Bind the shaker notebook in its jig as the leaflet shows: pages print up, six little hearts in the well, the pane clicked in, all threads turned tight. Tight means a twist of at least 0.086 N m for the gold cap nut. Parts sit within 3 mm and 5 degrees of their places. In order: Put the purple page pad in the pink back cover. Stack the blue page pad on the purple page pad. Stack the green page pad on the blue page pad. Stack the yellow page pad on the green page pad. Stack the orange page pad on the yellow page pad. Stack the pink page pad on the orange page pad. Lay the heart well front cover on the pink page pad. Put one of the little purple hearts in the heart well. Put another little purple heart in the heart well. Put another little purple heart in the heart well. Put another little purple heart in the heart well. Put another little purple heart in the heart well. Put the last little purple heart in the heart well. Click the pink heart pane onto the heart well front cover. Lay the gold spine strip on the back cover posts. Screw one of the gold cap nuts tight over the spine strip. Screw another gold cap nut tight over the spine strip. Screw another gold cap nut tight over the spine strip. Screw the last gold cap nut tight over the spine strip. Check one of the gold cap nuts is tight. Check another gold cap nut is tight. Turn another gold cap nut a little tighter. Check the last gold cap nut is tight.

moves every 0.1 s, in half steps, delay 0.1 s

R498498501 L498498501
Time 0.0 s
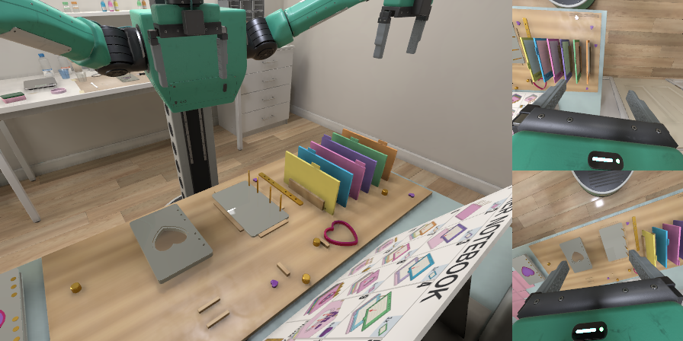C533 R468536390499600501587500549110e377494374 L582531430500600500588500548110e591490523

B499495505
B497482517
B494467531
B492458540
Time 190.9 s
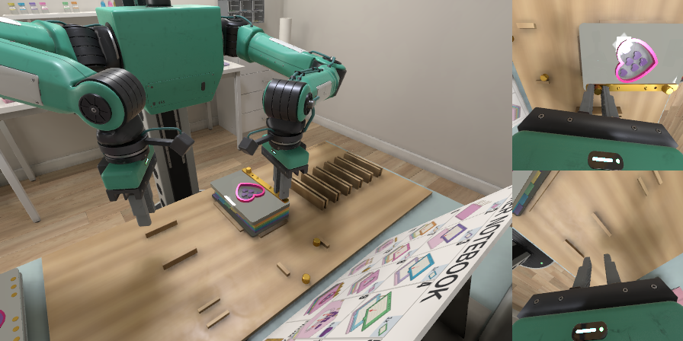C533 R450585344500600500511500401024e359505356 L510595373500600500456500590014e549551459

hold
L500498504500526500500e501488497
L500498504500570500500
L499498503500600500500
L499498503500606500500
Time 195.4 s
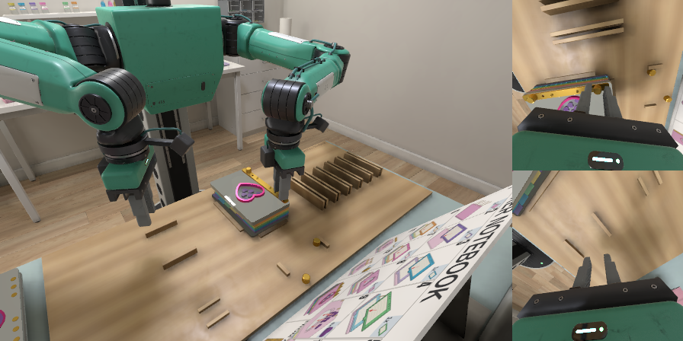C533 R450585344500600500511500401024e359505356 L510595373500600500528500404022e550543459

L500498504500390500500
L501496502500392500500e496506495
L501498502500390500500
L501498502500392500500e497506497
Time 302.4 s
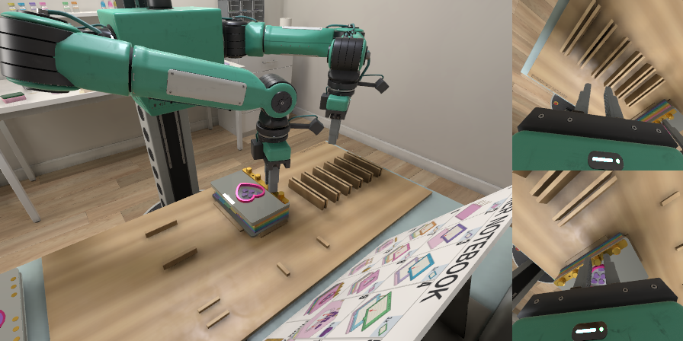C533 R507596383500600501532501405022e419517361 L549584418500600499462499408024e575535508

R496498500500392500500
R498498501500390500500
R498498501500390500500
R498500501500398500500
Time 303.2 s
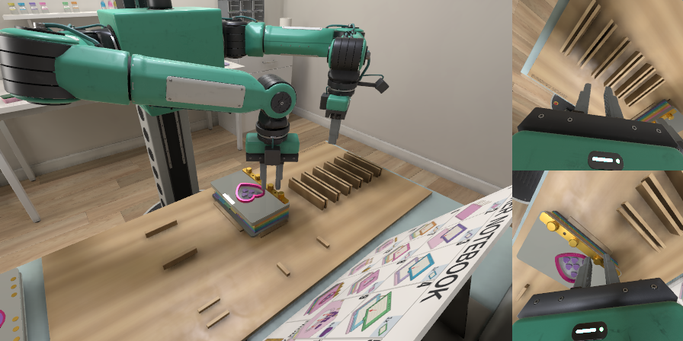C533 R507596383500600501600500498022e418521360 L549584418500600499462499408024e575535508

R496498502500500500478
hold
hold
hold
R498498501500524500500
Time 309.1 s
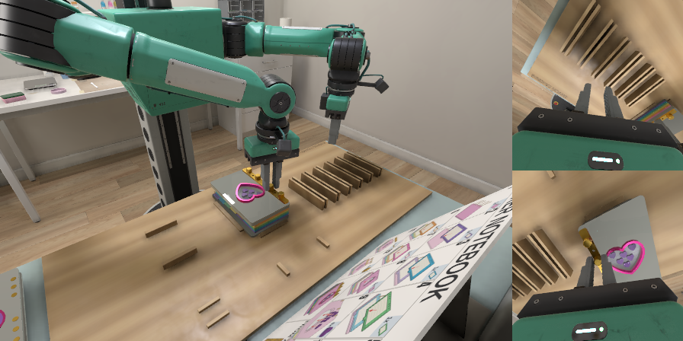C533 R507596383500600501404500474014e420510363 L549584418500600499461499408024e575535508

R498498501500610500500
R498498501500602500500
R498498501500562500500
R498498501500522500500
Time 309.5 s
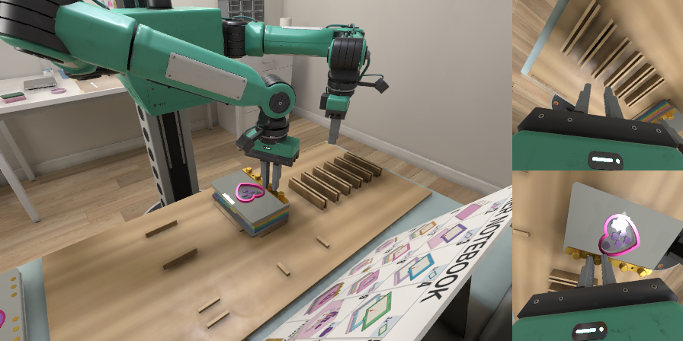C533 R507596383500600501410499544014e421506365 L549584418500600499461499408024e575535508

hold
hold
R498498501499502498511
hold
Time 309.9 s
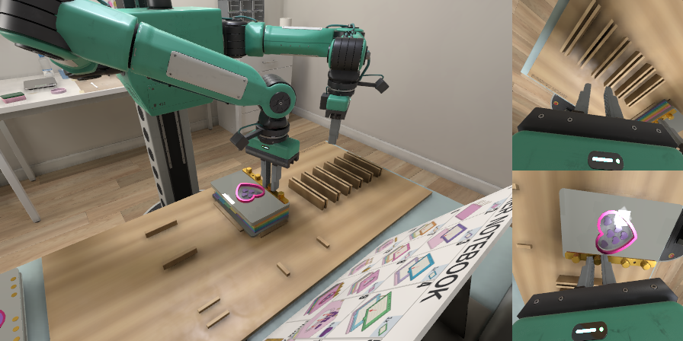C533 R507596383499600501420499560013e422505365 L549584418500600499462499408024e575535508

R498498501500500500500
R498498501
R498494501
R498486501
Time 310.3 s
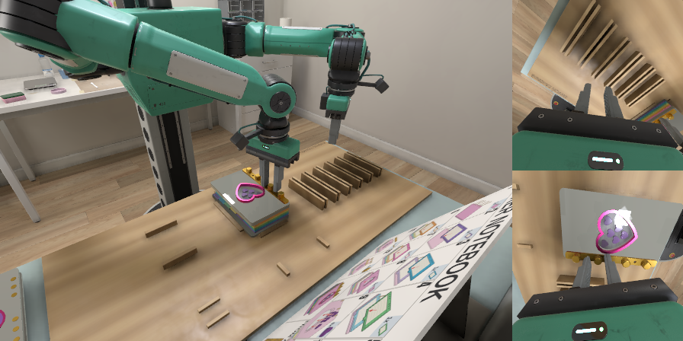C533 R507596383500600501420499560024e422505365 L549584418500600499462499408024e575535508

R495480503500496500500
R492474506500486500500
R489476514500466500500
R481486522500442500500
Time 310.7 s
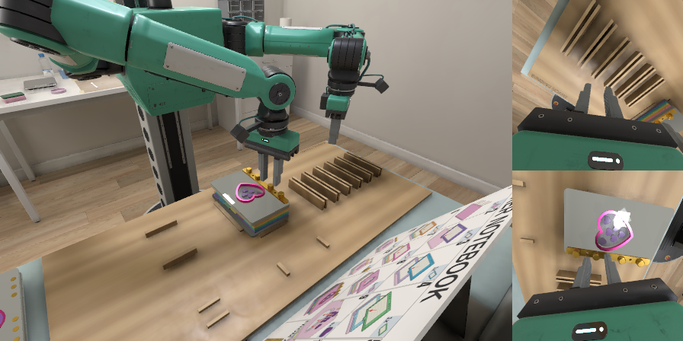C533 R506592384500600501415499553024e421503365 L549584418500600499461499408024e575535508

R476496529500424500500e488504492
R475498531500414500500e488506492
R475498531500414500500e490510492
R473500532500414500500
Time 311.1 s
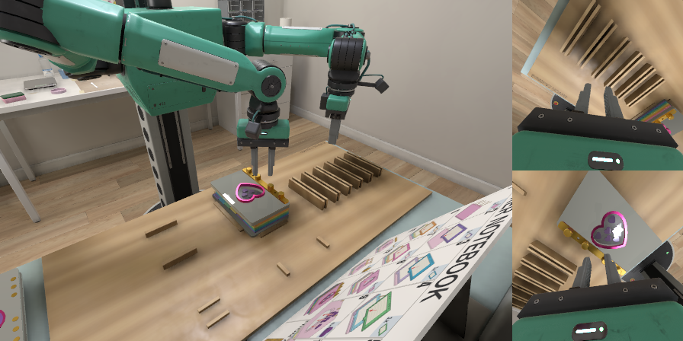C533 R502591389500600500400500505024e418503364 L549584418500600499462499408024e575535508

R475498531500414500500
R474498534500412500500
R476500533500418500500
R478504528500428500500
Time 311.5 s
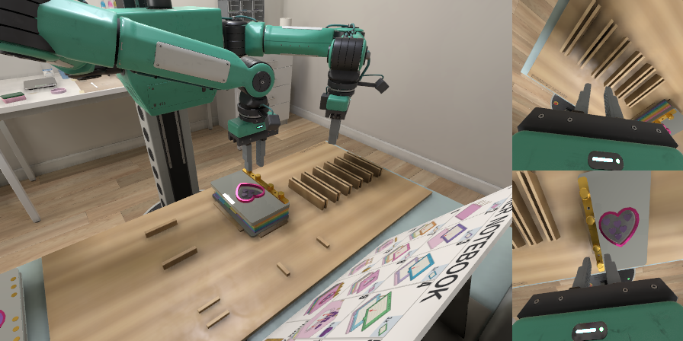C533 R497591396500600500419500442024e415506362 L549584418500600499462499408024e575535508

R482510519500448500500
R491518509500474500500
R495522504
R499518503500498500500
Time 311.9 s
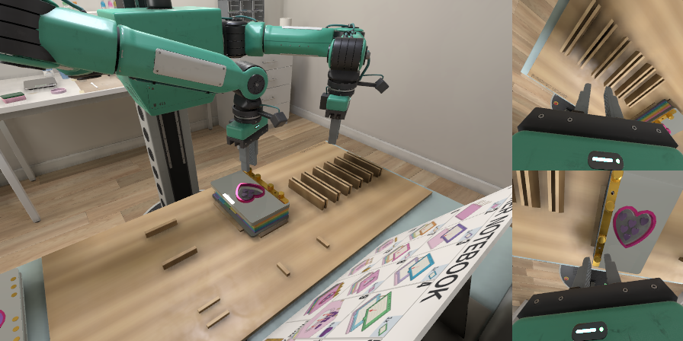C533 R494594400500600500448500414024e414508361 L549584418500600499462499408024e575535508

R498508501
hold
R498500501502500499476
R498498501
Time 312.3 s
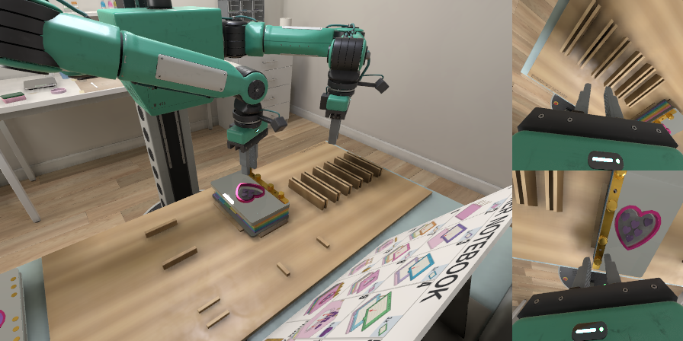C533 R494596401500600500449500414024e415510360 L549584418500600499461499408024e575535508

hold
R498498501
R498498501500526500500e507492506
R498498501500570500500
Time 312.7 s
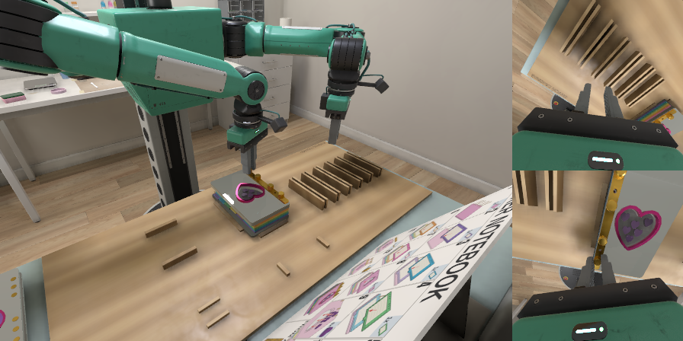C533 R494596400500600501447501415013e414510360 L549584418500600499462499408024e575535508

R498498501500600500500
R498498501500608500500
R499498503500608500500e509482509
R499498503500610500500
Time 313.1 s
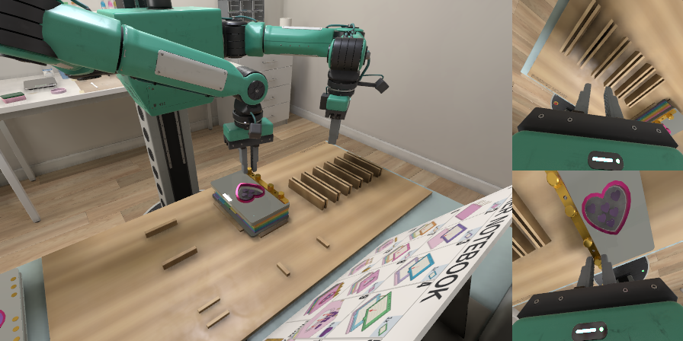C533 R493596400500600501404500473014e415507362 L549584418500600499461499408024e575535508

R499498503500608500500
R500498500500610500500e507478510
R500498500499584498500
R500498500499540498500
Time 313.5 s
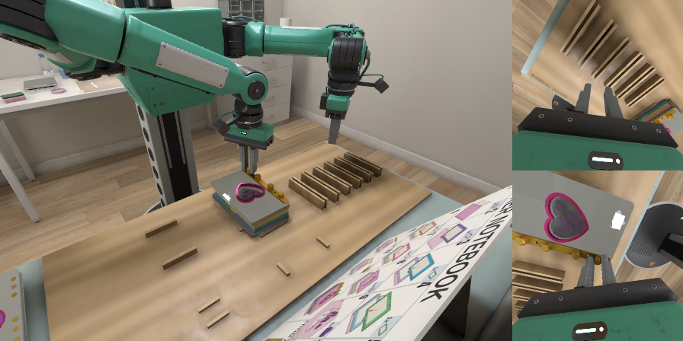C533 R493596401499600501414499551014e417501364 L549584418500600499462499408024e575535508

R500498500502512499500
hold
hold
R498498501499500498511
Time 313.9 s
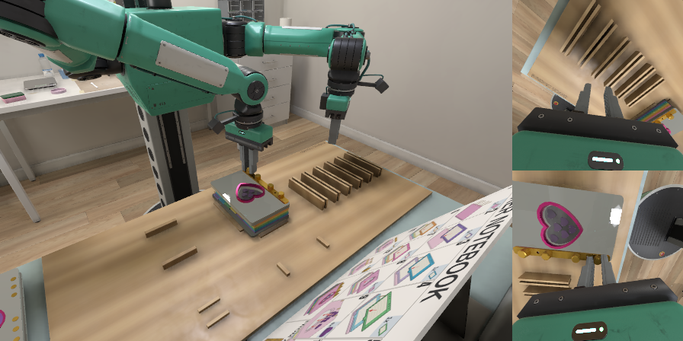C533 R493596401499600501420499560013e417500364 L549584418500600499462499408024e575535508

hold
R497498499
hold
R498494501
R498486501
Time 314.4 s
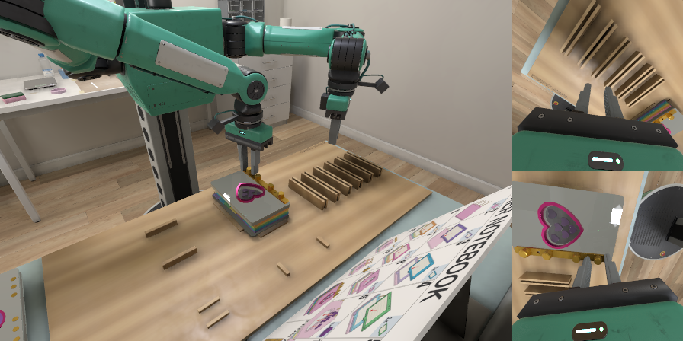C533 R494596401500600501420500560024e417500364 L549584418500600499462499408024e575535508

R498480501500494500500
R497474499500486500500
R500478496500468500500
R505488491500440500500
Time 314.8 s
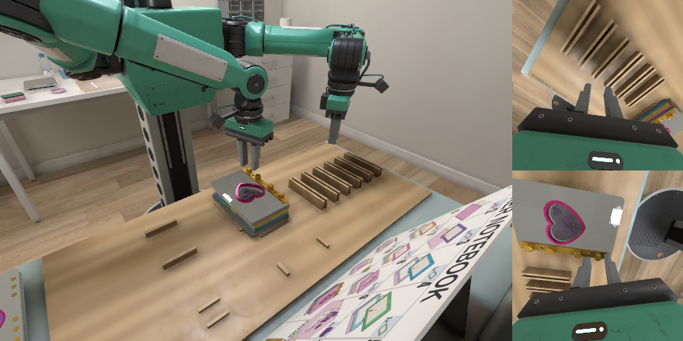C533 R494592400500600501417500556024e415499364 L549584418500600499461499408024e576535508

R508496488500422500500
R507498486498416501500
R508498488498414501500
R508500488500414500500
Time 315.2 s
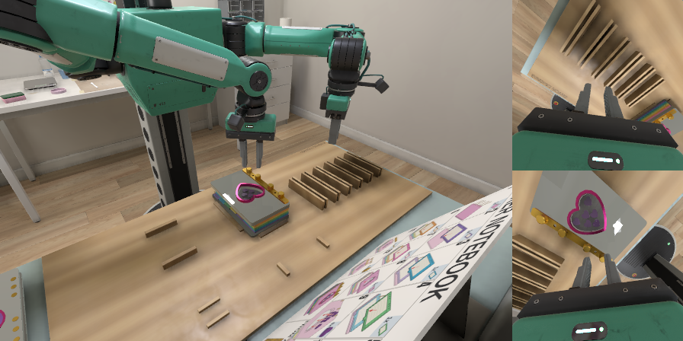C533 R496591398500600501400500505024e415503363 L549584418500600499462499408024e575535508

R509498485500412500500e502520495
R507498486499414498500e503516497
R508500488499418498500
R506504489500428500500
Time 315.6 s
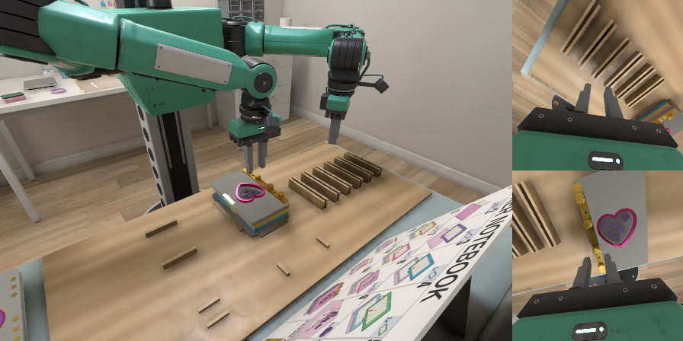C533 R498591395500600501419500441024e415507361 L549584418500600499462499408024e575535508

R503510492500446500500
R500518496500472500500
R498520501500492500500
R498518501
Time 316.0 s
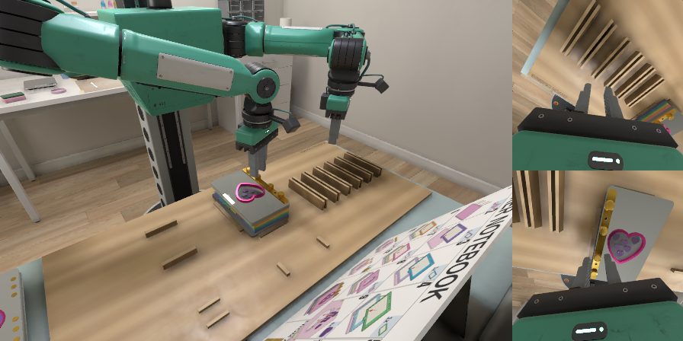C533 R499593393499600501449500414024e415511360 L549584418500600499461499408024e575535508

R498510501
hold
R498498501499500498476
hold
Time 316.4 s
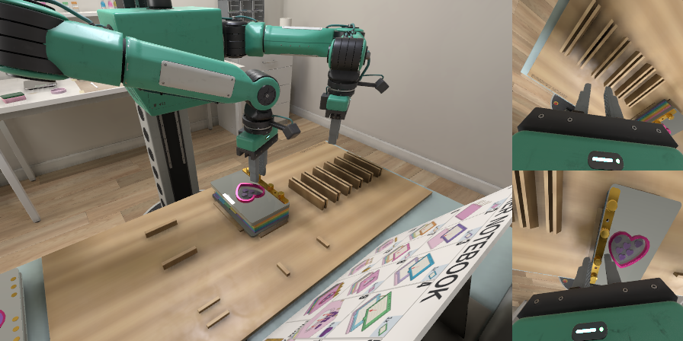C533 R499596393499600501449500414024e416513360 L549584418500600499461499408024e575535508

R496498502500500500500
hold
R498498501500526500500
R498498501500570500500
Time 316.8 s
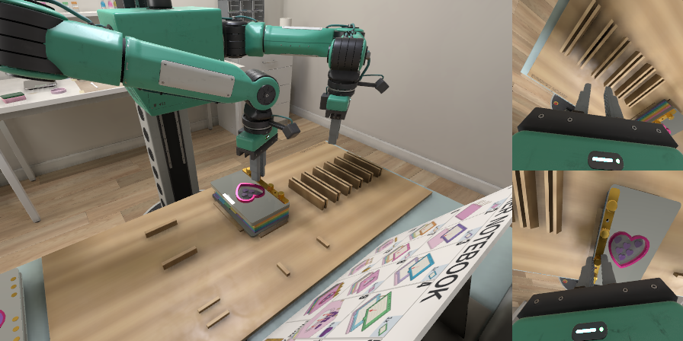C533 R499596393500600501449500414013e416512360 L549584418500600499462499408024e575535508

R498498501500598500500e504488505
R498498501500608500500
R498498501500608500500e505484506
R499498503500610500500
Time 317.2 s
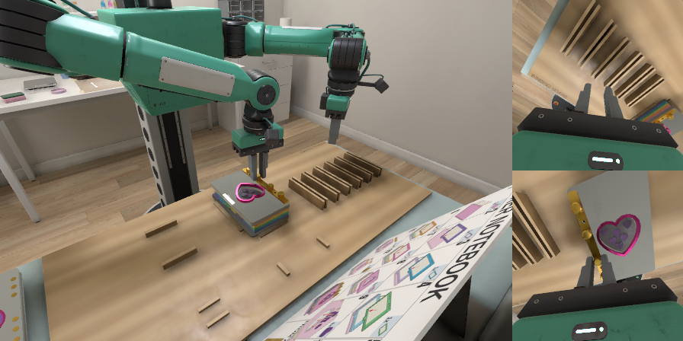C533 R499596393500600501407500463014e416510361 L549584418500600499461499408024e575535508

R499498503500610500500e509480509
R498498501499610498500
R498498501499584498500
R498498501502540499500
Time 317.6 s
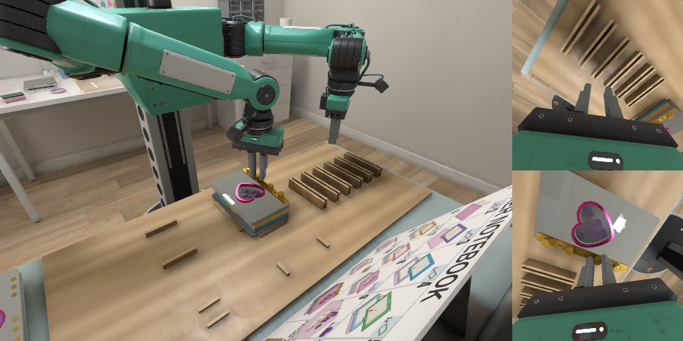C533 R499596393500600500410499544014e418505363 L549584418500600499462499408024e575535508

hold
R497498499500502500500
hold
R497498499500500500510
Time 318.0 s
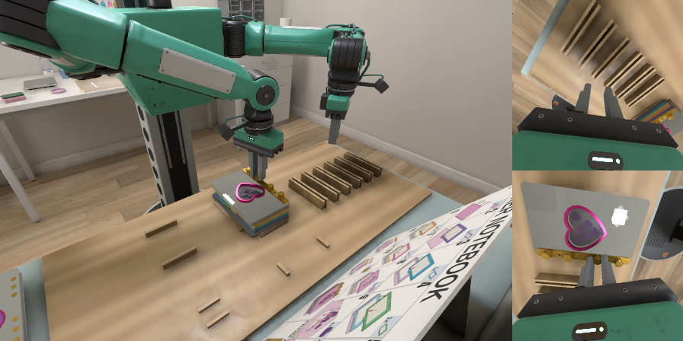C533 R499596393500600501419499559014e418504363 L549584418500600499462499408024e575535508

hold
R498498501
hold
R498494501
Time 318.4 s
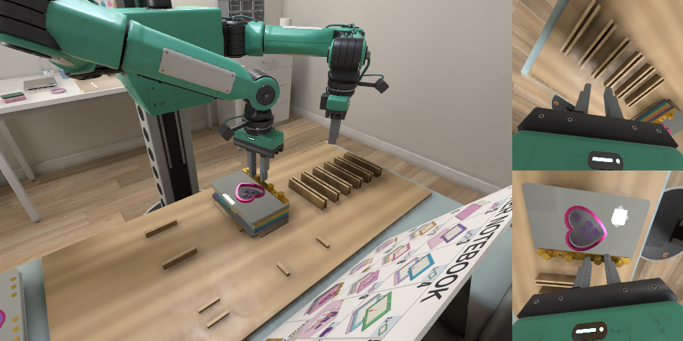C533 R499596393500600501419499559024e418504363 L549584418500600499461499408024e575535508

R496488502
R497480499499496498500
R500474496499488498500
R508476488500468500500
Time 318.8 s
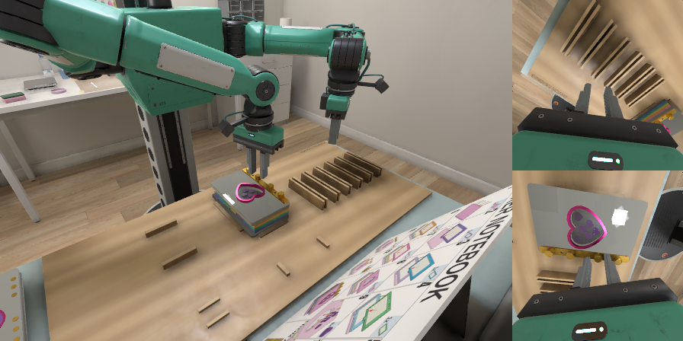C533 R499593393500600501418500557024e417503363 L549584418500600499461499408024e575535508

R516486477500440500500
R520496471500422500500
R521498468498416501500
R519500469498414501500
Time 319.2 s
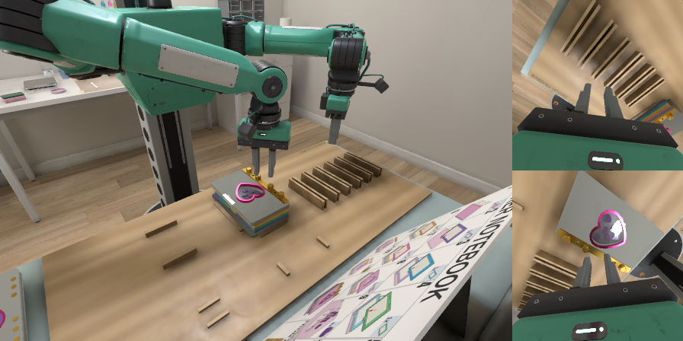C533 R503591387500600501401499513024e417506363 L549584418500600499462499408024e575535508

R521498470500412500500
R521498468499414498500e511524499
R521498468499412498500e512520501
R520500471500416500500
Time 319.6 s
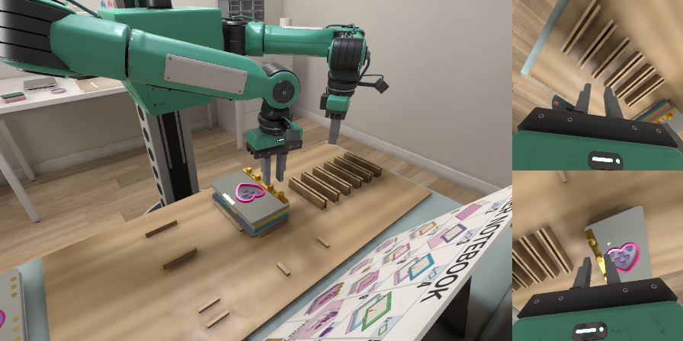C533 R509591380500600501414500449024e419511362 L549584418500600499461499408024e575535508

R517504475500426500500
R511510482499446498500
R504518489499472498500
R500520496
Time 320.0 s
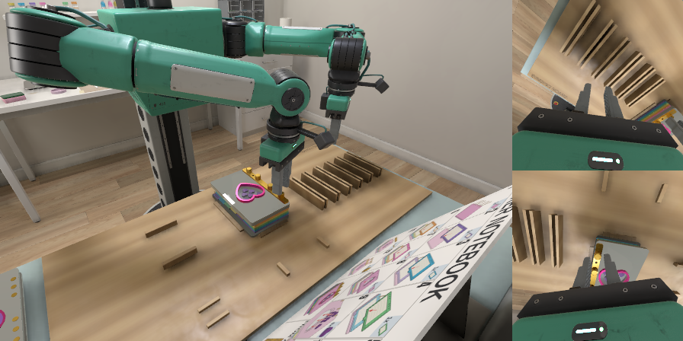C533 R512592376500600501446501416024e421516362 L549584418500600499462499408024e575535508

R497516499
R498510501
R498504501500500500500
R498498501500500500476
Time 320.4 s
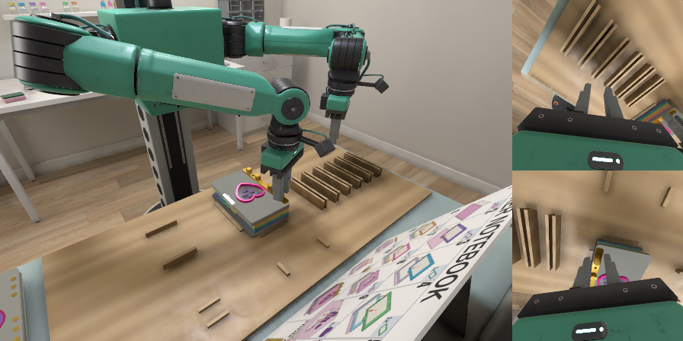C533 R513597375500600501449501414024e422518362 L549584418500600499462499408024e575535508

hold
R496498502
hold
R496498500500524500500
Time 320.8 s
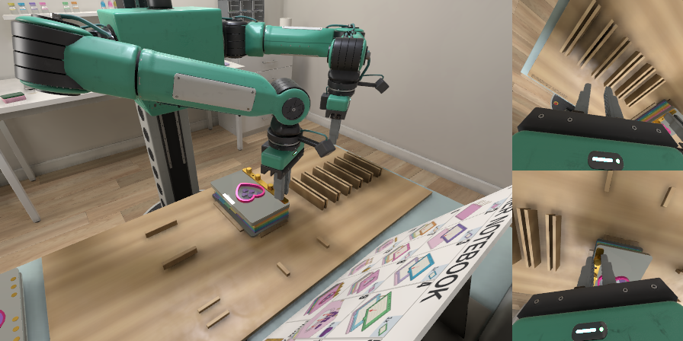C533 R513596375500600501449501414014e422518362 L549584418500600499462499408024e575535508

R496498500500570500500
R496498502500600500500
R498498501500608500500e508484507
R498498501500610500500
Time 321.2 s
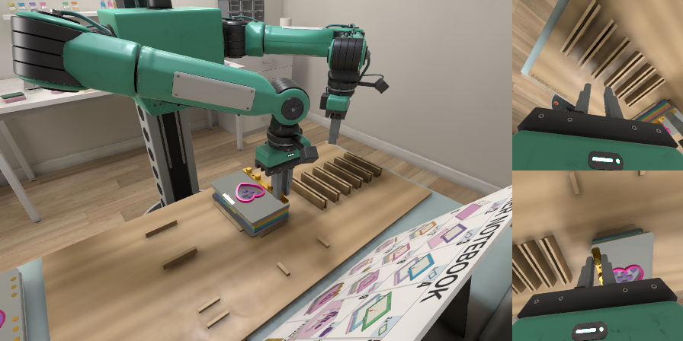C533 R513596375500600501412500453014e422517362 L549584418500600499462499408024e575535508

R497498499500610500500
R497498499500608500500
R498498501500610500500
R499498503500584500500
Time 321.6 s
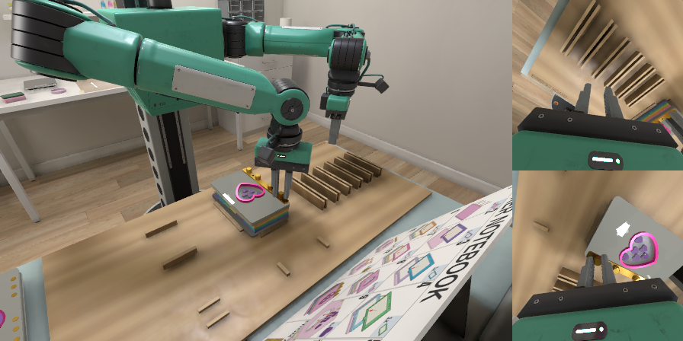C533 R512597375500600501406500535014e423513364 L549584418500600499462499408024e575535508

R498498501500540500500
hold
hold
R497496499500500500510
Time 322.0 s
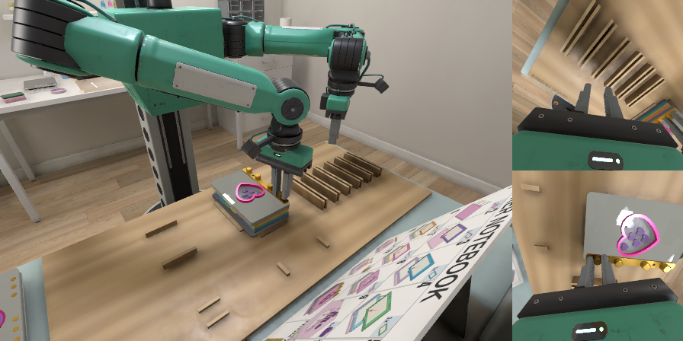C533 R513597375500600501419499559014e424512364 L549584418500600499461499408024e575535508

hold
hold
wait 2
R498492501
R496484502
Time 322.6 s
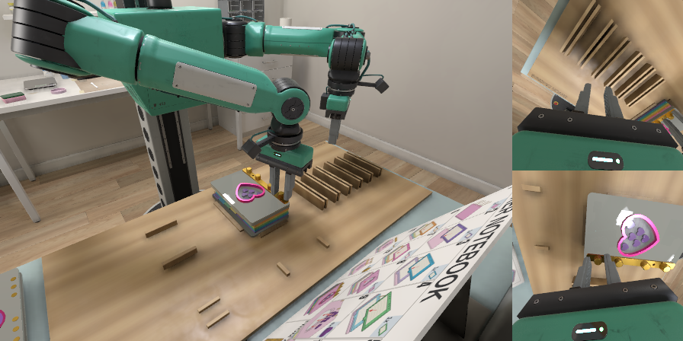C533 R513596375500600501419499559024e424512364 L549584418500600499461499408024e575535508

R495476504499492498500
R495474504500478500500
R493482508500452500500
R490492511500430500500e497504497
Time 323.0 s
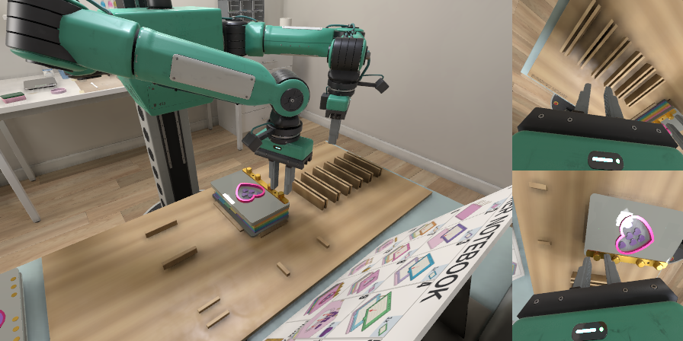C533 R512593375500600501416500555024e423510364 L549584418500600499461499408024e575535508

R487498515500420500500
R487498515500414500500
R487498515500412500500
R487498515500412500500
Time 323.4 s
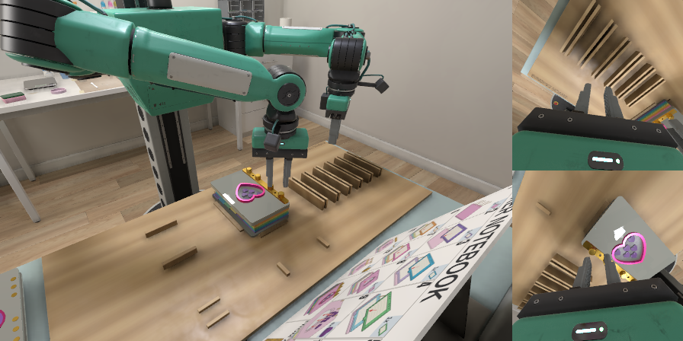C533 R510591378500600501400500496024e421511363 L549584418500600499462499408024e575535508

R489498514500412500500
R487500515500416500500
R488502512500424500500
R489506510500436500500
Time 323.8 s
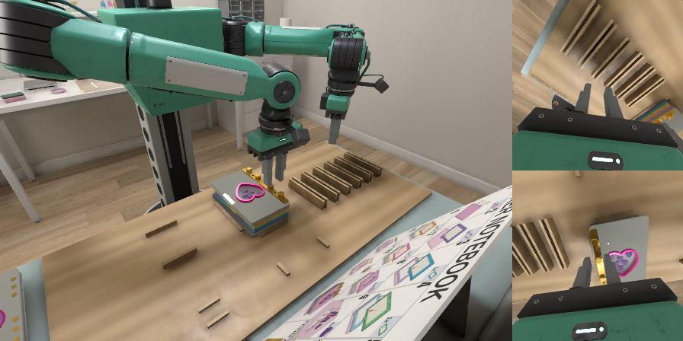C533 R508591381499600501419500441024e419513361 L549584418500600499462499408024e575535508

R493514508500458500500
R497520503500484500500e504510500
R498518501
R498514501
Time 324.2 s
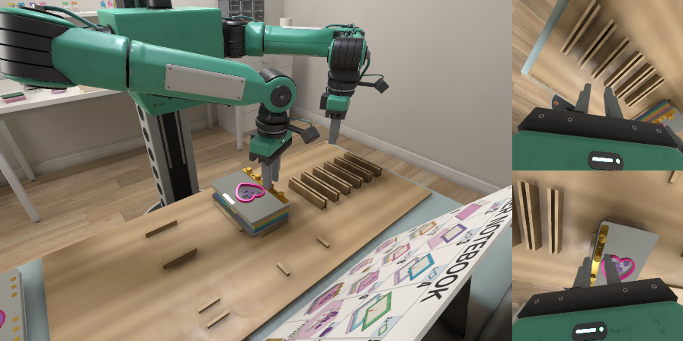C533 R507594383499600501449500414024e419516361 L549584418500600499462499408024e575535508

hold
R497500499499500498493
hold
R496498502500500500493
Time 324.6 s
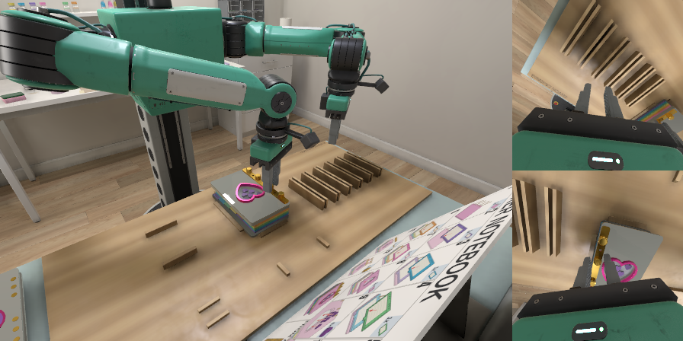C533 R507596383500600500449500414016e419516361 L549584418500600499461499408024e575535508

hold
R496498502500508500500
R496498502502546499500
R498498501502588499495
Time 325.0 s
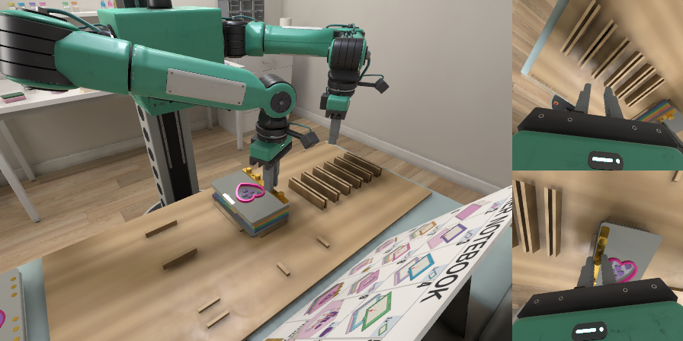C533 R507596383500600500447500415014e419516361 L549584418500600499461499408024e575535508

R498498501500606500500
R497498499498608501500e508484507
R498498501500610500500
R498498501500610500500
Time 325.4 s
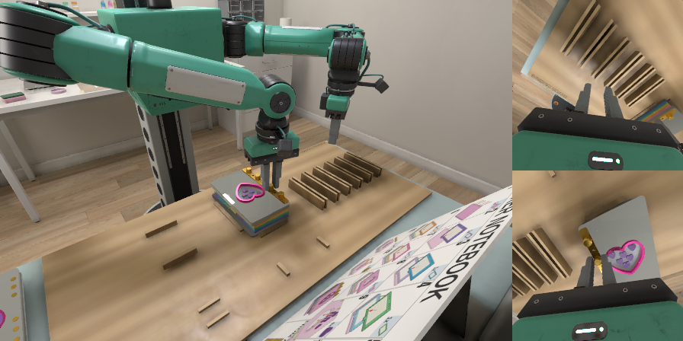C533 R507596383500600501404500472014e419514362 L549584418500600499462499408024e575535508

R498498501500608500500e509482509
R498498501500600500500
R498496501500562500500
hold
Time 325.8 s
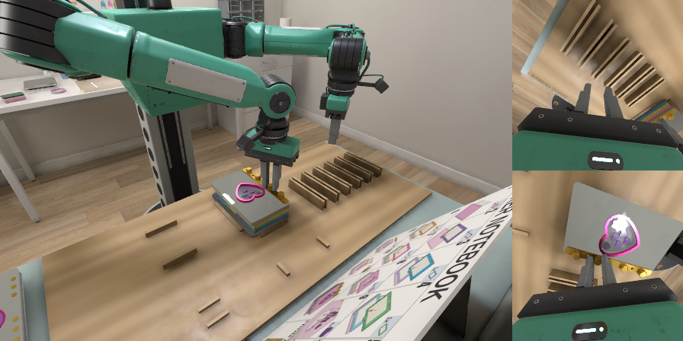C533 R507597383500600501410499543014e420509363 L549584418500600499461499408024e575535508

hold
hold
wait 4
R497496499499500498510
hold
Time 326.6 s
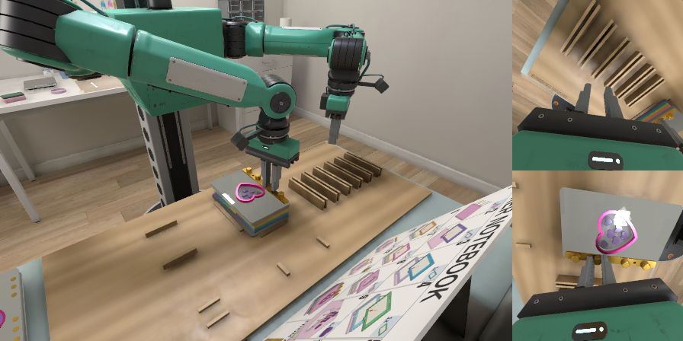C533 R507596383499600501419499559014e421509363 L549584418500600499461499408024e575535508

R497496499
hold
R496494500
R493484499500498500500
R481474491500492500500
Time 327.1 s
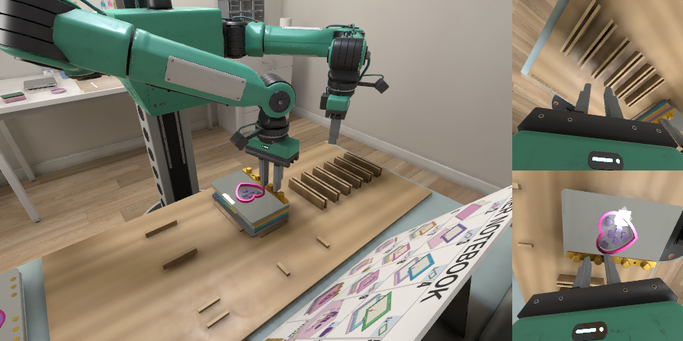C533 R507596382500600501419500559024e420509363 L549584418500600499462499408024e575535508

R460468476500484500500
R438472462500474500500
R420480451500464500500
R410488445500460500500
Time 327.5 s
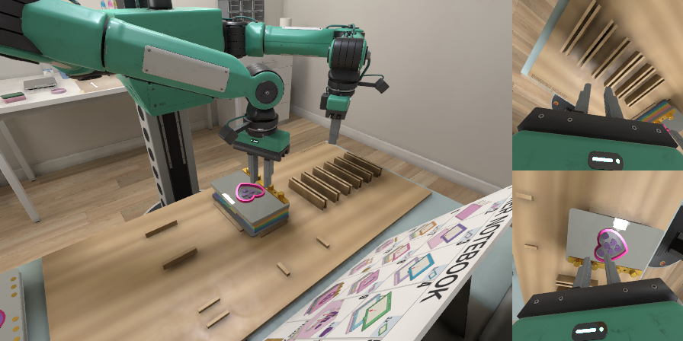C533 R499590377500600500412500548024e411506360 L549584418500600499461499408024e575535508

R410490443500460500500
R410490443498458501500
R410490443499458503500e411502488
R408490444499460503500e411506493
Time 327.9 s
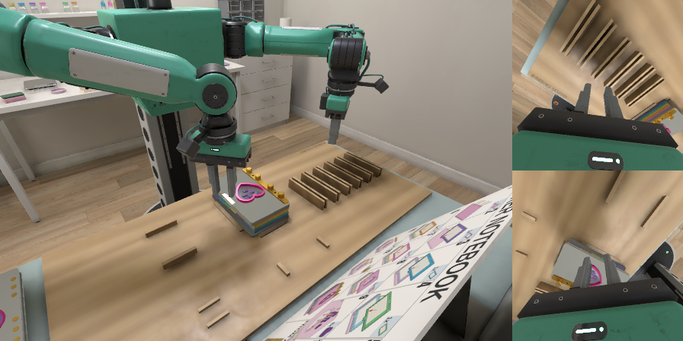C533 R479588364501600500402500518024e389507355 L549584418500600499462499408024e575535508

R408490444500460500500e406510497
R410492445500460500500e412514501
R416492446498462501500e423512505
R433492460498470501500
